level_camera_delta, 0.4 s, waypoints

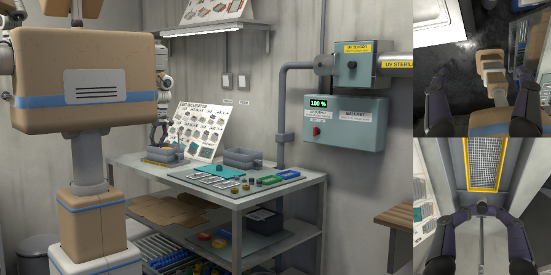R -244 368 1903, -14 98 12, -66 0 -75, 16, tips 0 -17 145, 0 16 146. L -746 60 1550, 0 100 1, 82 0 58, 126, tips 0 75 146, 0 -74 147. Base. Camera 458, 0 18 98, 100 1 0

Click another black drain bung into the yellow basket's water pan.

R499506499500500500485t500514494i500478490 L500500499 B500500500
